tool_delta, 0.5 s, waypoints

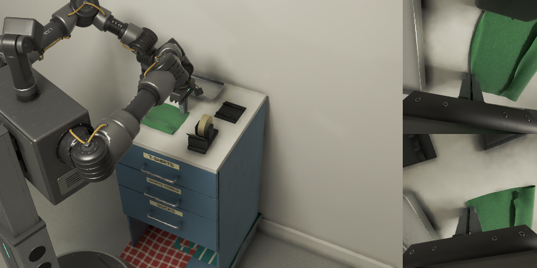R -99 1428 1635, 0 100 0, -49 0 -87, 4. L -217 1428 1698, 0 100 0, -50 0 -87, 2. Base. Camera 1441, -2 69 72, 100 2 0

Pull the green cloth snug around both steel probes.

R500499503500500500497 L499499502500500500501 B500500500
